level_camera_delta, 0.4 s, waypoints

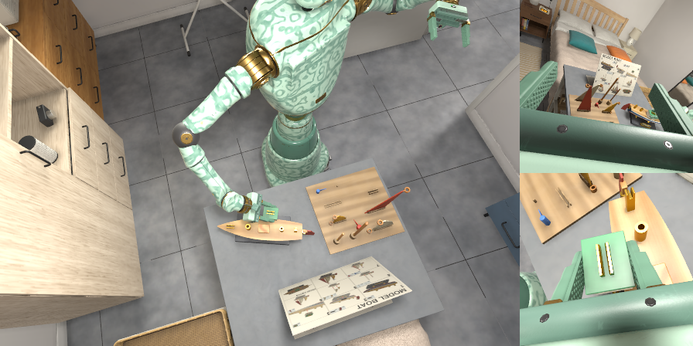R -41 1266 325, 77 63 -11, -15 1 -99, 47. L 564 844 792, -8 12 -99, -96 -27 5, 110. Base. Camera 1414, -7 93 37, 100 7 0

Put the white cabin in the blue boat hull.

R469518447499493500490 L500500500 B500500500
